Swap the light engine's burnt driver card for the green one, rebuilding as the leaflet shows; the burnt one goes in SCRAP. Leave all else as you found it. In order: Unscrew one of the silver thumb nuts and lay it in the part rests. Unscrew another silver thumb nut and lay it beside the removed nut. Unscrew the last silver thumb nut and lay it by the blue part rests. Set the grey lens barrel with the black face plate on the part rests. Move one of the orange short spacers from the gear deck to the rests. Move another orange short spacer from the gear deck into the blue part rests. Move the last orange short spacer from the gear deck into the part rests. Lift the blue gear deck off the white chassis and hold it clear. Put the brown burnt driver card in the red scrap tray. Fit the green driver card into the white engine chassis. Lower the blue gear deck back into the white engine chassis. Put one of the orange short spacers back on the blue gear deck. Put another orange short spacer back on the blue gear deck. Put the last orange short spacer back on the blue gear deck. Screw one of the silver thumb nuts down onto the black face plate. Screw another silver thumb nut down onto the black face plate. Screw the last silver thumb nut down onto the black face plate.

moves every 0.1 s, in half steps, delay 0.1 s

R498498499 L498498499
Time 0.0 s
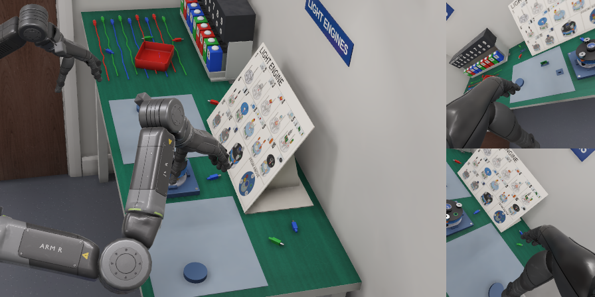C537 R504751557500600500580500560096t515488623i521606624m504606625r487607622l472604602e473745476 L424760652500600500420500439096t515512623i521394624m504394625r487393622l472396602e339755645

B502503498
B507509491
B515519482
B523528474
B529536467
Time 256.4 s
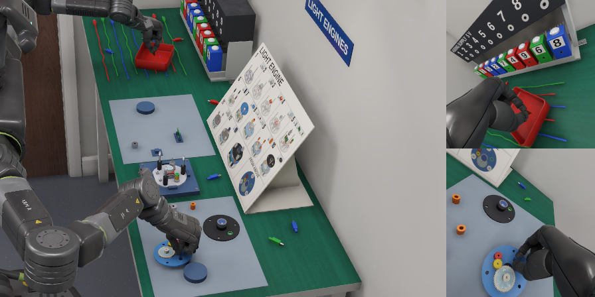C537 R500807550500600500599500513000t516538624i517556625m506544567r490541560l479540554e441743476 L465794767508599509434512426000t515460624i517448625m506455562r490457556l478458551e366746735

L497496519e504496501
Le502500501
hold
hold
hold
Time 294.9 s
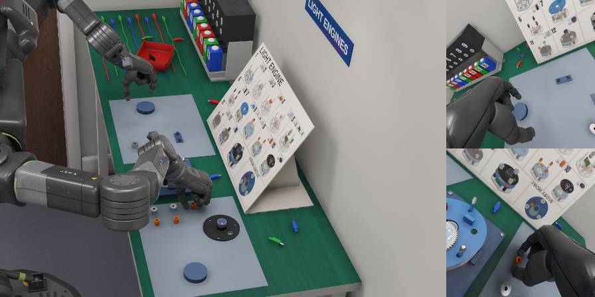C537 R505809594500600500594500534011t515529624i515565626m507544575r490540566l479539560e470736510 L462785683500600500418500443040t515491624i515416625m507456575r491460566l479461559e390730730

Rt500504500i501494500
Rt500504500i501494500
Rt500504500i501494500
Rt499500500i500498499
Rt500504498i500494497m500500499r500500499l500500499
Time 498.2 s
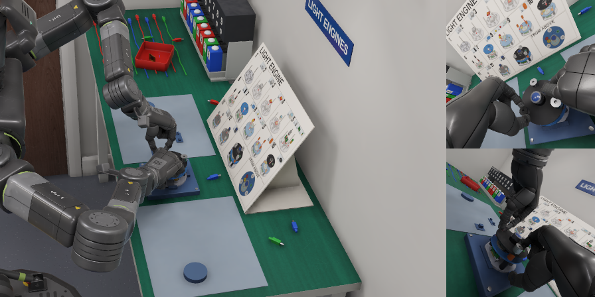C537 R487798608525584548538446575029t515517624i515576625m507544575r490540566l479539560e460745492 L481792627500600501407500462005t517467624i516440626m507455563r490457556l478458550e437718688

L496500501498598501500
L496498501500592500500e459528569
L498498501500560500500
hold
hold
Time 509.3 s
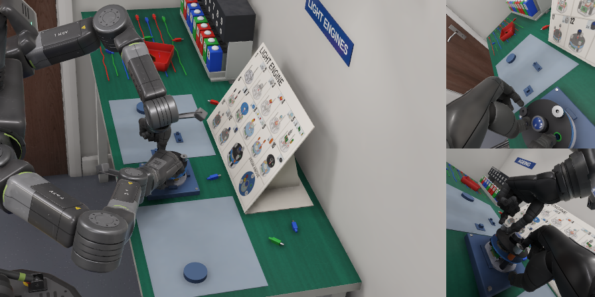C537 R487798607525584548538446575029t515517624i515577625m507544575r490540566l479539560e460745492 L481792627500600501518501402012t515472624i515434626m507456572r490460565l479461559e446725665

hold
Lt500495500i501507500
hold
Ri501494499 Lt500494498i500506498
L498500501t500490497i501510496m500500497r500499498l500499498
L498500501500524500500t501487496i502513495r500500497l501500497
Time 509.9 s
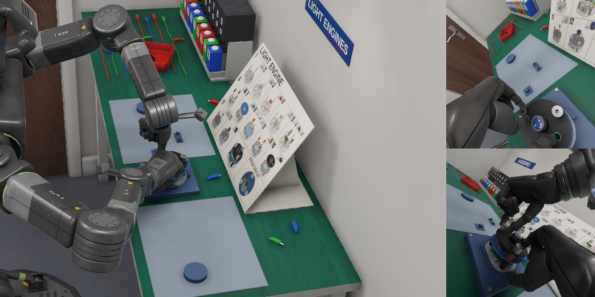C537 R487798607525584548538446575029t515517624i515577626m507544575r490540566l479539560e460745492 L481792627500600501518501402006t515469625i516440626m507457574r490460566l479461559e446725665

L498498501498568501500m500500497l501500497e483464519
L498498501498604501500m500500497r500500497l501500498
L496498501500616500500t501489497m500500497r500500497l500500498
L498498501500618500500m500500497l500500498
L498498501500616500500m500500497r500499497l500500498
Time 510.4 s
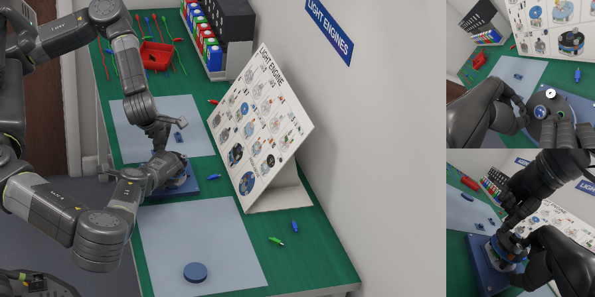C537 R487798607525584548538446575029t515517624i515577625m507544575r490540566l479539560e460745492 L481792627500600501460501408005t516468624i516440626m507456569r490460561l479461556e442719672

L498498501498616501500
L496498501498616501500m500500497r500499497l500499498e455512600
L496498501500618500500
Ri500494500 L496498501500618500500m500500497r500499498l500499498e447526594
L496498501500594500500
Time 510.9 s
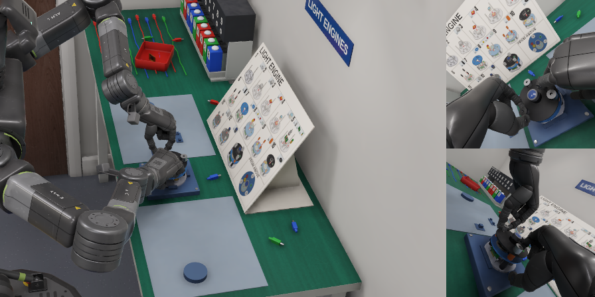C537 R487798608525584548538446575029t515517624i515577625m507544575r490540566l479539560e460745492 L481792627500600501401500485005t516467624i516440626m507456565r490459558l478460553e433720696

L497498503498550501500
Ri500495499 L498498501498516501500m500499499r500499499l500499499
hold
hold
Lt500492498i502510497
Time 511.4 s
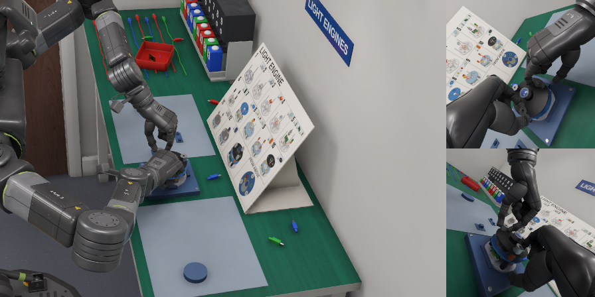C537 R487798608525584548538446575029t515517624i515577625m507544575r490540566l479539560e460745492 L481792627501600501404500529005t516467624i515440626m507455563r490458556l478459551e427723705

Ri501494500 L499498502501490502500t500497499i501503499
L498498501501456502500t500501500i500499500
L498498501500416500500t500501500i499499500e536472436
L498498501501392498500t500502500i499499500
L500498500502384499500t500502500i499498500
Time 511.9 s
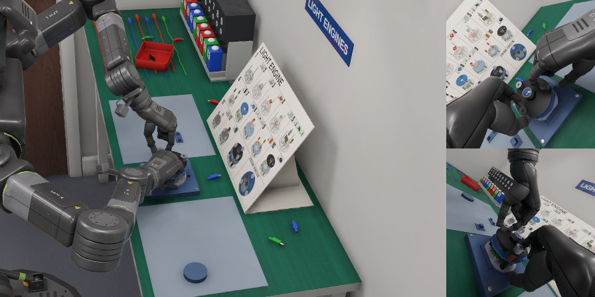C537 R487798608525584548538446575029t515517624i515577625m507544575r490540566l479539560e460745492 L481792627499600500400499501007t516469624i516438626m507455563r490458556l478458551e430721699

L500498500502382499500t501504500i500496500e550488395
L498498501502380499500t500503500m500500501r500500501l500501501
L497498503502378499500m500500502r500502502
L496500501500380500500t499500500m500503504r500501504l500501503e531514417
L499498502500382500500m500503505r500501503e521504419
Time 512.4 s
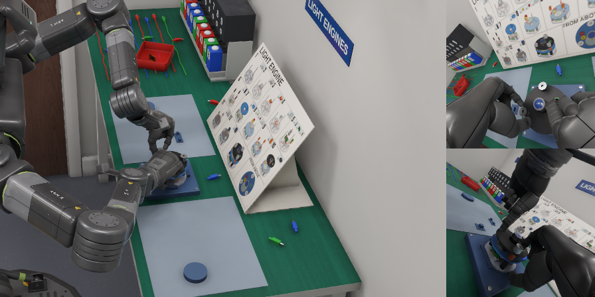C537 R487798607525584548538446575029t515517624i515577626m507544575r490540566l479539560e460745492 L481792627500600500446500416013t516473625i515434626m507455564r490458557l478459551e442719676

L500496500502386499500i500501499m499500503r500501506l501501506e522532446
L498498501500424500500m499500503l501500504e521546480
L497502503500466500500m499498505r500500504
Ri501493499 Lr500500502l500500502
Lm500499504r500500502
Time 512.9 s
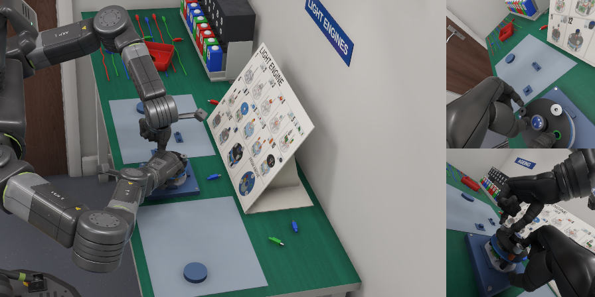C537 R487798607525584548538446575029t515517624i515577626m507544575r490540566l479539560e460745492 L481792627500600501518501402012t515472625i515434625m506457570r490460564l479460557e447726666

hold
Lt500495500i500504500l501501501
Lm500500501
Lt500495500i500504500
L498498501t500500499i500504500
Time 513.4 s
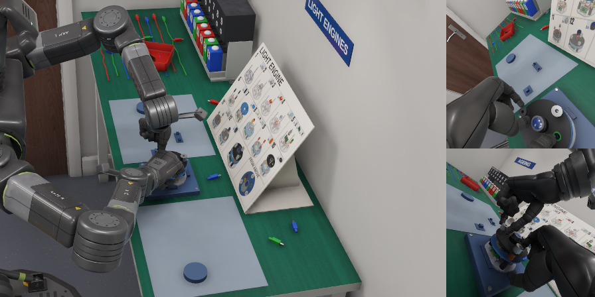C537 R487798607525584548538446575029t515517624i515577625m507544575r490540566l479539560e460745492 L481792627500600501518501402008t515469625i515437625m506456574r490460566l479461559e447725666

Li500504500
L498500501500502500500t500498500i500501500
L498500501500522500500t500493499i501504499m500500499r500500499e497492503
L498500501500562500500t500489498i501508497m500500497r500500497l500500498e483464515
L497498503500598500500t501488497i502511496e476452532
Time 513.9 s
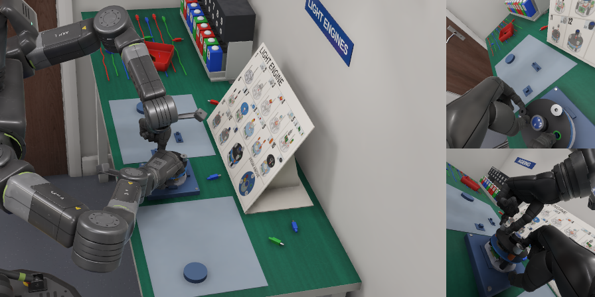C537 R487798607525584548538446575029t515517624i515577625m507544575r490540566l479539560e460745492 L481792627500600501514501401006t515468624i515439626m506456574r490460566l479461559e446725666

L497498503500614500500m500500497r500500497l501500497
L497498503499618502500t501488496i502511496m500500497r500500497
L498498501499618502500m500500497l501499497
L498498501500616500500t499488497m500500497r500500497
L498498501499616498500
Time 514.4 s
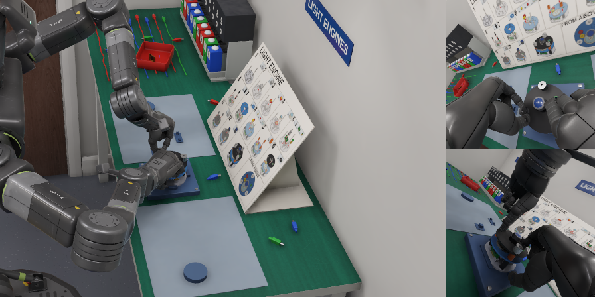C537 R487798607525584548538446575029t515517624i515577625m507544575r490540566l479539560e460745492 L481792627499600501429500429004t516467624i516440625m506456569r491460561l480461556e440718680

Ri500494499 L498498501498614501500i501511497m500500497r500500497l500500498
L499498502499616502500e447528600
L499496502498596501500m500500497r499499498l500500498
Ri501494500 L499496502498556499500
Lm500499497l500499499
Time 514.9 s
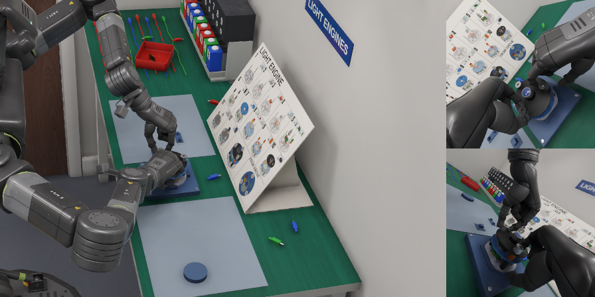C537 R487798608525584548538446575029t515517624i515577625m507544575r490540566l479539560e460745492 L480792627499600501402499518004t515466625i515439626m506456565r491460558l479460553e429723702

hold
Lt501490496i502512496r500499499l500499499
Lt501491497i502510497
Lt500497499i500504499
L498498501500494500500t500500501i500499500m500500501r500501501l500501501
L498498501500460500500t500501500i500498500e517484470
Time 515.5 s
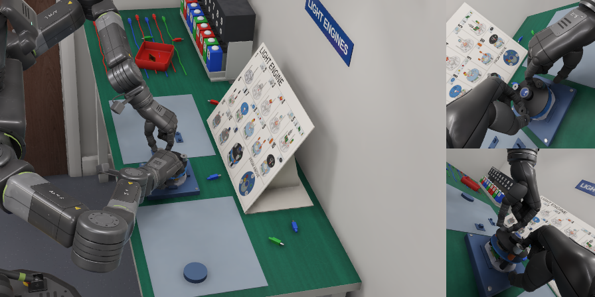C537 R487798607525584548538446575029t515517624i515577625m507544575r490540566l479539560e460745492 L481792627500600501403500525005t516467624i516439626m506455563r490459556l478459551e427724705

L498498501500418500500t500501500i500498500
L498498501502390499500t500502500i500498500e550470409
L500498500502380499500t500504500i499496500
Ri501495499 L500498500502380499500t500504500i499497500e549486393
L498498501502382499500i500499500m500499503r500500503l500500503
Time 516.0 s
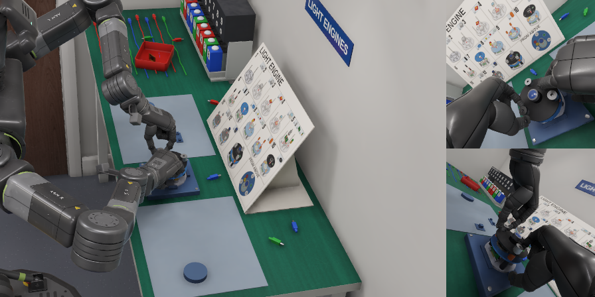C537 R487798607525584548538446575029t515517624i515576625m507544575r490540566l479539560e460745492 L481792627500600500408500460010t515470625i515435626m507455564r490460557l478460552e436719689

L497498503502382499500m500501507r500501504
L496500501502382499500m500501504e530518421
Ri500494500 L498498501500382500500m500503505r500499504l501500502e523512425
L498498501501388498500m500501504r500499504e523536450
L498496501501424498500m500500505l500500502
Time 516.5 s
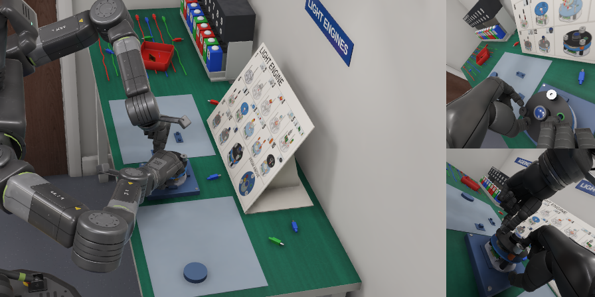C537 R487798607525584548538446575029t515517624i515577625m507544575r490540566l479539560e460745492 L481792627499600501486500401013t515473625i515433626m507456569r490460562l478460555e444721668

L497502503500466500500m500500502r500500502l500500502
Lm500499502
Lr500500501
Ll500500501
Lt500494500i500506500l501501502
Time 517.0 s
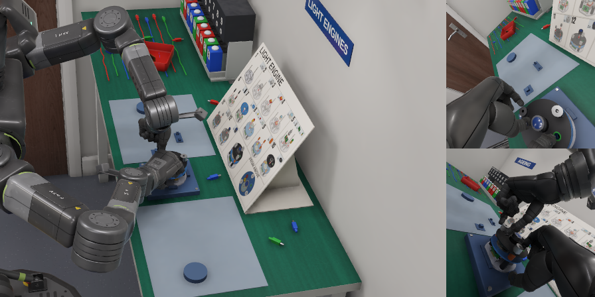C537 R487798607525584548538446575029t515517624i515577625m507544575r490540566l479539560e460745492 L480792627500600501520501402013t515473625i515434626m507456574r490460566l478460558e447726666

hold
Lt500494500i500506500
Lt500499500i501507500
Lt500495498i501505498l500500499
Ri501495500 Lt501490497i502509497m500500497r500500498l500500498
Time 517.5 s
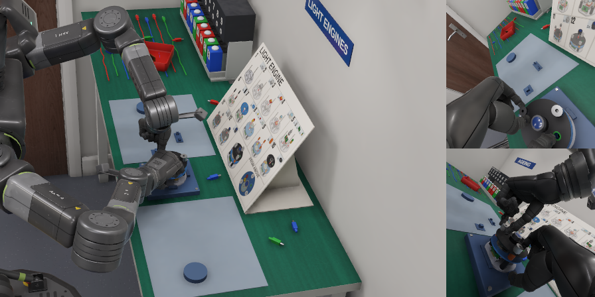C537 R487798607525584548538446575029t515517624i515577625m507544575r490540566l479539560e460745492 L481792627500600501519501402006t515469625i515439627m507456574r490460566l479461560e447726666

L498500501500522500500t501486495i502512495r500500497l500500497
L498498501500564500500t501487496m500500497e488474518
L499498502500600500500m500500497r500500497l501500497
L499498502500614500500i502513496m500500497r500500497
L499498502500616500500m500500497l501499498e470474571
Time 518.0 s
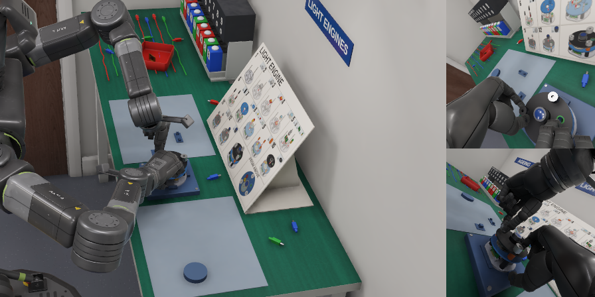C537 R487798607525584548538446575029t515517624i515577626m507544575r490540566l479539560e460745492 L481792627500600501473501404005t515467624i515439626m507456570r490460562l479461556e445722669

L498496501498616501500m500500497r500500497l500500498
L498498501501618502500
L498498501501616502500m500500497r500499497l500500498e456506597
Ri501495499 L498498501500618500500
L496498501498618501500m500500497l500499498e444522598
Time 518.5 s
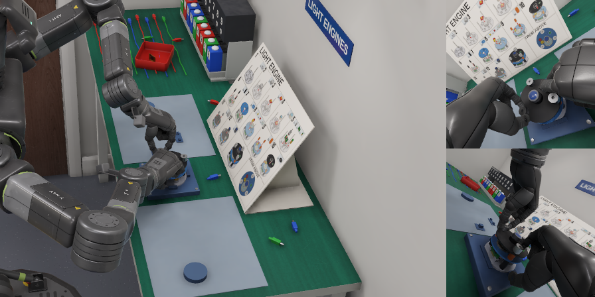C537 R487798607525584548538446575029t515517624i515577626m507544575r490540566l479539560e460745492 L481792627499600501404500471005t515467624i515439626m507456566r491460558l479460553e436719690

L496498501498598501500m500500497r499499499
L498496501498554499500
hold
L498498501500502500500t500490497i502511496m500499500r500499499l500499499
L498498501t500492498i501510497
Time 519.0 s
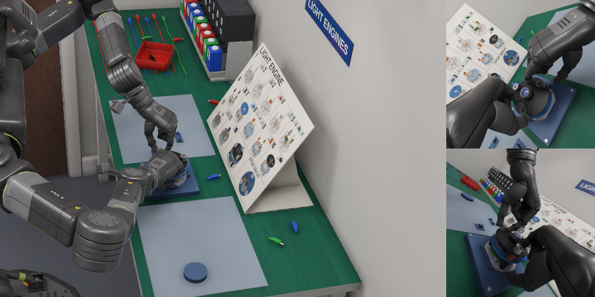C537 R487798607525584548538446575029t515517624i515577625m507544575r490540566l479539560e460745492 L481792627500600500403500526005t515467624i515439626m507456563r490459557l479460551e427724705

Lr500499499l500499500
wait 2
Lt500495499i501505499
L498496501500492500500t500499500i500501500
Ri500495500 L498496501500456500500t500501500i500499500
L498498501500414500500t500502500i500499500e539478437
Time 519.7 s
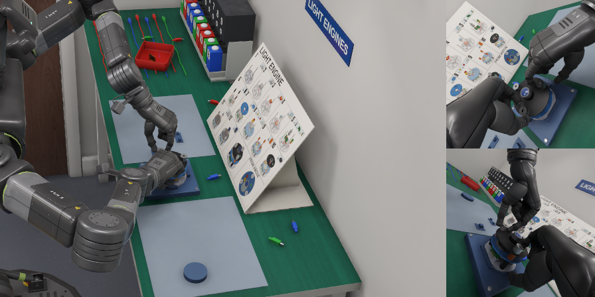C537 R487798608525584548538446575029t515517624i515577625m507544575r490540566l479539560e460745492 L481792627500600501402500521007t515468625i515438626m507455563r490458556l478458551e428723704

L498498499500390500500t500502500i500498500
L500498500502384499500t500503500i499498500e551476399
L498498501502382499500t500503500i499497500
L499498502502380499500m500501503r500501502l500501502e542496397
L496500501502382499500r500501504l500502504
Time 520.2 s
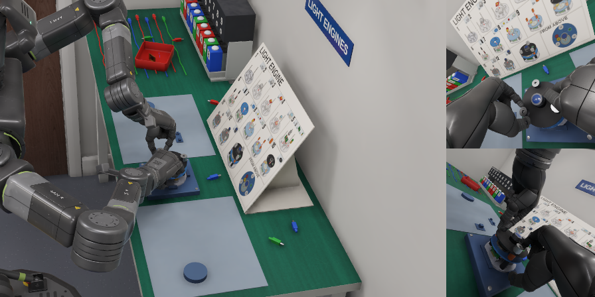C537 R487798607525584548538446575029t515517624i515577625m507544575r490540566l479539560e460745492 L481792627500600500425500434012t515472625i515435626m507455563r490458556l478458551e438719684

L499498502502384499500i500500499m499501507r500503505l500501503e529512417
L498498501500382500500m499501504r500501506l501501505e523512425
L498498501499390498500e525538449
Ri501494500 L498498501502426499500m500500502r500499503l501501504
Lr500500502l500500502
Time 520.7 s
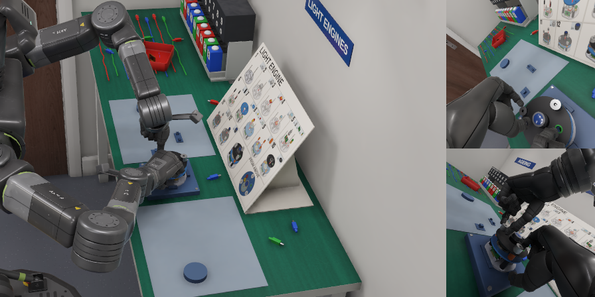C537 R487798607525584548538446575029t515517624i515577625m507544575r490540566l479539560e460745492 L481792627500600500512500401012t515472625i515434625m506457569r490460564l479461558e445723666

Lm500500502r500500502
Lm500500502l500500501
Lm500500502
L499500502t500494500i500505500m500500503
hold
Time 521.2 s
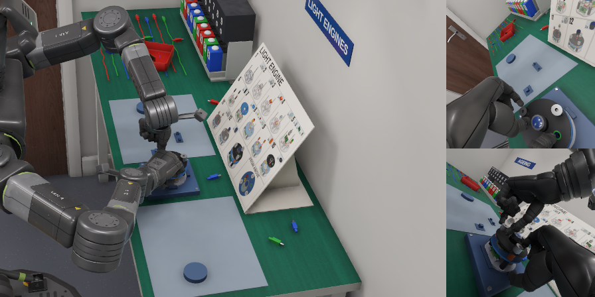C537 R487798607525584548538446575029t515517624i515577626m507544575r490540566l479539560e460745492 L481792627500600501518501402012t515472625i515434625m506457572r490460566l478461560e447725665

L497500503t500494500i501505500
Ri501495499 Lt500499499i501505500
Lt500497499i500502500
Lt501492497i501505498m500500499r500500499l500500499
L498500501498524499500t501487497i501509497m500500497r500500497l501500497e494482502
L498500501498566501500t501486496i501510496e477444506
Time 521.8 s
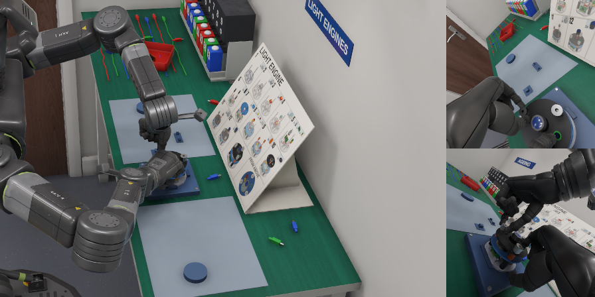C537 R487798607525584548538446575029t515517624i515577625m507544575r490540566l479539560e460745492 L481792627500600501517501401005t515468624i516439625m506457573r490460566l478461559e447726665

L499498502500602500500m500500497r500500497l501499497e468434526
L497498503500616500500m500500497r500500497l501500497e472464556
L499498502500616500500i502510497m500500497l500500498
Ri500494499 L499498502500614500500m500500497r500500497l500500498
L498498501500614500500e463498591
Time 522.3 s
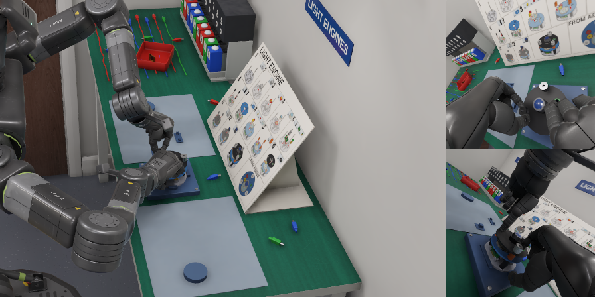C537 R487798607525584548538446575029t515517624i515577625m507544575r490540566l479539560e460745492 L481793627500600501435500424004t516467624i516439625m507456569r490460561l479461555e441716675

Ri500494500 L498498501498616501500t500489497m500500497r500499497l500499498
L498498501498616501500e451514599
L499498502498616501500i501511497m500500497r500499498l500499498
L499496502500592500500
L499498502499548498500
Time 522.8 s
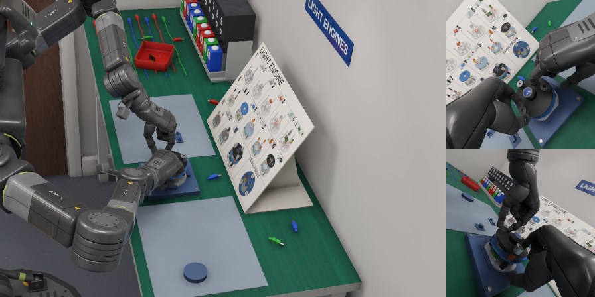C537 R486798608525584548538446575029t515517624i515576625m507544575r490540566l479539560e460745492 L480792627500600501401500512004t516466624i515438625m507456565r490459557l479459552e430718699

L500498500t499490497i502513496m500499499r499499499l500499499
hold
hold
Lt499492498i501509497r500499499
L498498501500492500500t500497499i501503499r501500500
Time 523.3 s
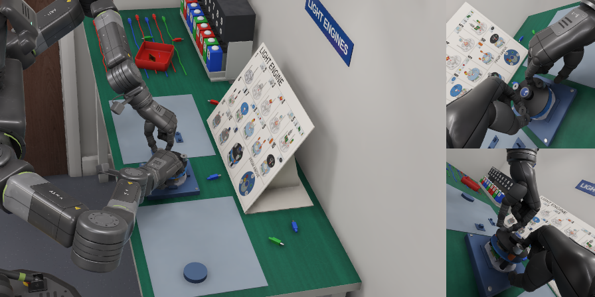C537 R487798608525584548538446575029t515517624i515577625m507544575r490540566l479539560e460745492 L481792627500600501403500524004t516466624i515439625m507455563r490458556l478458551e427721703

L498498501501456502500t500501500i500499500
L498498501501414502500t500501500i500499500r500501501e537472432
L498498501500390500500t500502500i499499500
Ri501495499 L498496501501384498500t501502500i500498500
L498498501501384498500t501503500i500497500e546492398
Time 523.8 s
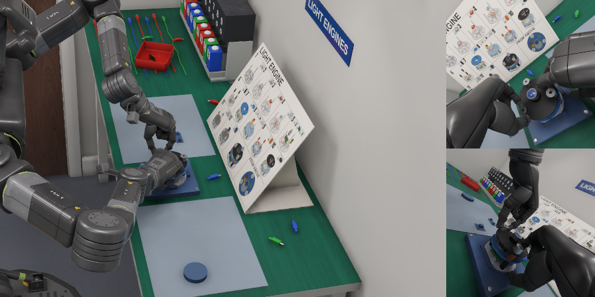C537 R486798607525584548538446575029t515517624i515577625m507544575r490540566l479539560e460745492 L480792627499600500405499467008t516469625i515437626m507455563r490459557l478458551e433717693

L498498501502382499500t500502500
Ri501495500 L498500501502384499500t500502500m500500502r500500502l500501502e535508409
L498500501500384500500t499501500m500500506r500500504l501502503
L498498501500382500500t499501500r500501503l501502505
L498498501500392500500m500500503r500501506l500501503e527552463
